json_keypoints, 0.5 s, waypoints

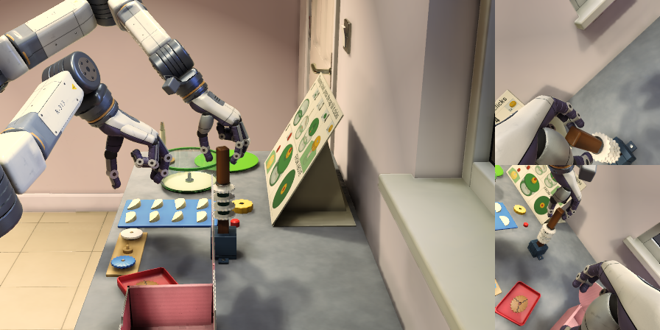R 448 -125 267, 0 0 -100, 90 43 0, 58, tips 15 10 124, 24 83 126, 7 83 125, -10 40 66, -21 39 59. L 598 102 228, 0 0 -100, -99 13 0, 37, tips 15 -21 124, 24 -73 125, 6 -73 125, -10 -40 65, -22 -39 60. Base. Camera 622 -1368 736, 2 94 -34, 100 -2 0
{"right": {"points": [447.9, -124.8, 386.8, 413.0, -141.8, 266.7, 483.5, -108.4, 266.8], "thumb": [15.0, 10.5, 124.5], "index": [23.9, 83.4, 125.5], "middle": [6.5, 83.5, 125.3], "ring": [-10.1, 40.0, 66.1], "little": [-21.2, 39.1, 59.3]}, "left": {"points": [598.4, 101.6, 348.3, 569.7, 105.5, 228.5, 626.2, 98.2, 228.2], "thumb": [15.2, -20.9, 124.0], "index": [23.7, -72.8, 125.3], "middle": [6.5, -73.0, 124.7], "ring": [-10.0, -39.7, 65.5], "little": [-21.7, -39.1, 59.7]}, "base": [0.0, 0.0, 0.000]}

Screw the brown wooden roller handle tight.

{"right": {"points": [448.3, -125.3, 386.7, 413.3, -142.2, 266.6, 483.8, -108.8, 266.7], "thumb": [15.2, 10.5, 124.5], "index": [23.9, 83.7, 125.5], "middle": [6.5, 83.6, 125.4], "ring": [-10.2, 39.9, 66.1], "little": [-21.7, 39.1, 59.3]}, "left": {"points": [598.7, 100.7, 349.2, 582.9, 77.1, 229.1, 614.8, 124.9, 229.2], "thumb": [15.3, -21.0, 124.0], "ring": [-10.0, -39.8, 65.6], "little": [-21.4, -39.1, 59.8]}}
